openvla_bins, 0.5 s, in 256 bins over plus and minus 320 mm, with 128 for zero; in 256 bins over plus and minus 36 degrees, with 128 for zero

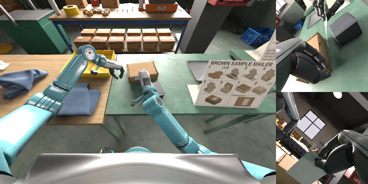R 19 -91 549, -11 -24 96, -9 -96 -26, 0, tips 15 43 122, 21 52 125, 4 51 125. L -126 -99 603, 6 56 83, -92 35 -17, 6, tips 15 -36 124, 21 -57 125, 4 -57 126. Base. Head 0 54. Camera 1378, 0 -58 -81

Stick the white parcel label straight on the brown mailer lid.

128 128 128 128 128 128 0 128 128 128 128 128 128 128 128 128 128 128 128 128 128 128 17 128 128 128 128 128 128 128 128 128 150 124 130 128 128
